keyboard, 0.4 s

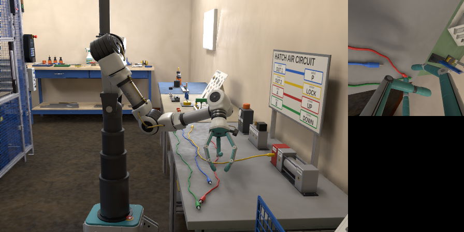R 174 467 1130, -3 76 -65, -4 -65 -75, 53, tips 0 53 154, 20 11 199, -20 11 199. Base. Camera 545, 0 23 97, 100 -1 0

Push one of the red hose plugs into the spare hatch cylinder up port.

> a34 f18 s40 k1 e14
